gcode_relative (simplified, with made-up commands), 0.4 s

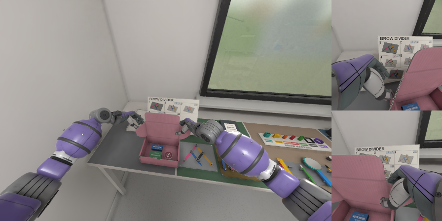R 560 -52 157, 11 60 -79, 98 -20 -2, 26, tips 15 27 123, 21 68 125, 4 69 125, -13 68 122. L 593 165 159, -6 -61 -79, -100 5 4, 38, tips 15 -20 125, 21 -73 126, 4 -73 125, -13 -75 121. Base. Camera 153 3 635, 77 3 -64, 3 -100 0

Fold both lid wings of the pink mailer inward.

T1 G91 G1 X0.0 Y5.9 Z-0.1 A0.0 B-0.6 C0.6 S18.0
T1 M100 (thumb) 0.0 3.9 0.0
T1 M100 (index) 0.0 -5.2 0.4
T1 M100 (middle) 0.0 -4.0 -0.1
T1 M100 (ring) 0.0 -4.3 0.0
T2 G91 G1 X0.0 Y0.0 Z0.0 A0.0 B0.0 C0.0 S38.5
